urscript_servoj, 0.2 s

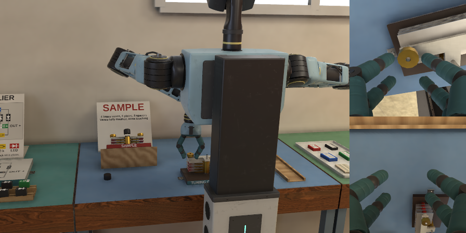R joints 61 76 -78 133 -104 78 56, 344 -241 158, 0 9 -100, -100 -1 0, 50, tips 18 -33 131, 19 33 131, -19 33 131, -19 -33 131. L joints 93 26 -123 127 -102 64 -2, 272 72 99, -9 2 -100, -24 -97 0, 34, tips 19 25 131, 19 -25 131, -19 -25 131, -19 25 131. Torso joints 758. Base. Camera -1187 435 666, 95 -19 -26, -19 -98 2
servoj([1.0593, 1.3309, -1.3571, 2.3175, -1.8078, 1.3684, 0.9782]) # right
rq_move(141) # right
set_thumb([0.018, -0.033, 0.131]) # right
set_index([0.019, 0.033, 0.131]) # right
set_middle([-0.019, 0.033, 0.131]) # right
set_ring([-0.019, -0.033, 0.131]) # right
servoj([1.6236, 0.4553, -2.1432, 2.2113, -1.7845, 1.1092, -0.0433]) # left
rq_move(177) # left
set_thumb([0.019, 0.025, 0.131]) # left
set_index([0.019, -0.025, 0.131]) # left
set_middle([-0.019, -0.025, 0.131]) # left
set_ring([-0.019, 0.025, 0.131]) # left
set_torso([0.758])
set_base([0.000, 0.000, 0.0000])

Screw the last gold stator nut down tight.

servoj([1.0649, 1.3332, -1.3524, 2.3208, -1.7996, 1.3750, 0.9781]) # right
servoj([1.5765, 0.4921, -2.0935, 2.2202, -1.8210, 1.1098, 0.5927]) # left
set_index([0.019, -0.025, 0.130]) # left
set_torso([0.755])
set_base([0.000, 0.000, 0.0004])
